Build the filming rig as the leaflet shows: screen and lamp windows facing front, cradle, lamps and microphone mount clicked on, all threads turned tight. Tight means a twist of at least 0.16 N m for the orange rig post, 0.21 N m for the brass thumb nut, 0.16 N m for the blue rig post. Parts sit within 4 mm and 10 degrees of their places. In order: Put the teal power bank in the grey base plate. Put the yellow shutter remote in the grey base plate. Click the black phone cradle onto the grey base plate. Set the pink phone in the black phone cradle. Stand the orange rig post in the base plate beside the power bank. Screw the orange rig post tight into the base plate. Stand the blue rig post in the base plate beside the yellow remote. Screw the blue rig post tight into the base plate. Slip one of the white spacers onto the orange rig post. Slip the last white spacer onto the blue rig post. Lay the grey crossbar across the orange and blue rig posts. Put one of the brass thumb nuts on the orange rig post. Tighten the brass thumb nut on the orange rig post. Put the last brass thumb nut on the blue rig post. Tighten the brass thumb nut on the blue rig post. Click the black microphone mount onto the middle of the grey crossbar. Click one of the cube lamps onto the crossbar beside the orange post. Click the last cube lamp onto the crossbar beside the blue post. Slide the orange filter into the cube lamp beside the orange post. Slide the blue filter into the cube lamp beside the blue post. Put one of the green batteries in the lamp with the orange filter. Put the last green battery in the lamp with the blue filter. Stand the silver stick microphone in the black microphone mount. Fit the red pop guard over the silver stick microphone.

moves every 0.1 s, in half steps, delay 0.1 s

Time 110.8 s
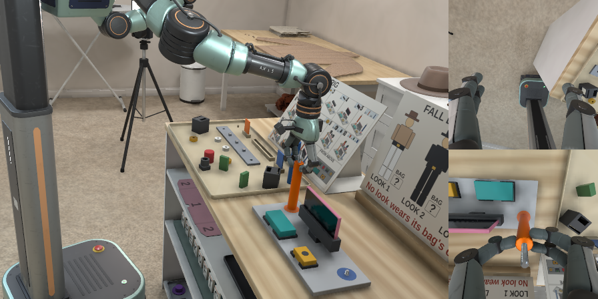C524 R558626512500600500478500598017t500483629i512517631m488517630e482547505 L465605716500600500562500421126t500575645i512426647m488426647e404573672

R495496497500614500500
R495496497500614500500
R495496497498614501500
R495496497498614501500
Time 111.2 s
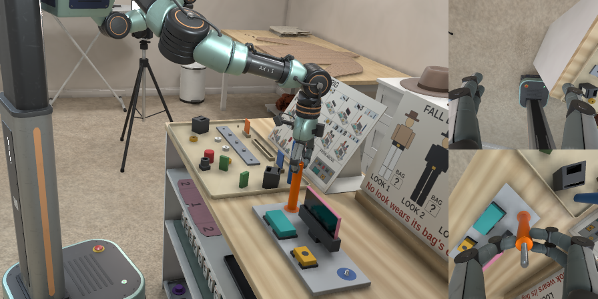C524 R558626512499600500566501575017t500483629i512517631m488516630e482547505 L465605716500600500562500421126t500575645i512426647m488426647e404573672

R496496499498612501500
R496496499498614501500
R494496500500612500500
R494496500500614500500
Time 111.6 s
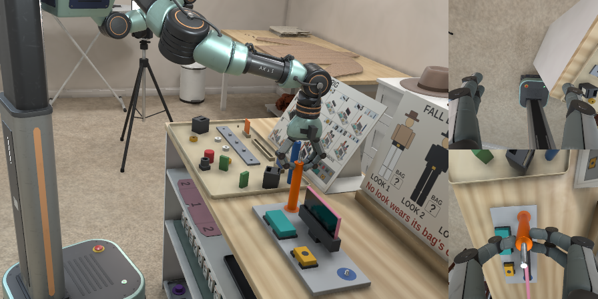C524 R558626513500600501600500501017t500483629i512517631m488516630e481546504 L465605716500600500562500421126t500575645i512426647m488426647e404573672

R496496499498612501500
R496496501498612501500
R496496501500614500500
R496496501500612500500
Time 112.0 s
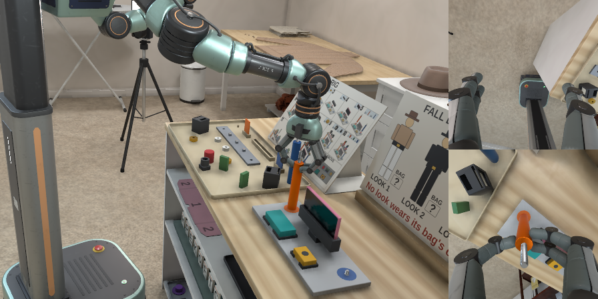C524 R558626513500600500575500434017t500483629i512517631m488516630e481546504 L465605716500600500562500421126t500575645i512426647m488426647e404573672

R496496501501614502500
R496496501500614500500
R498496501500614500500
R498496501502612499500
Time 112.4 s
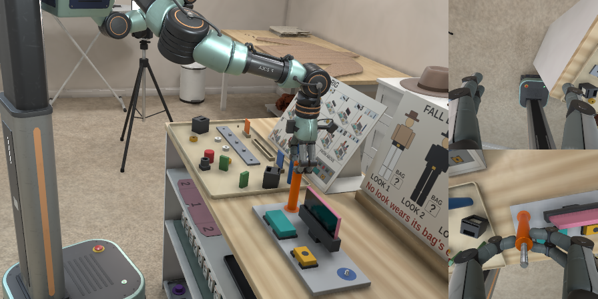C524 R558626513500600500490500400017t500483629i512517631m488516630e481547504 L465605716500600500562500421126t500575645i512426647m488426647e404573672

R498496501502614499500
R498496501500612500500
R498496501500608500500t500508495i500492496m500492496
R498496501500592500500t500502499i500498499m500498499
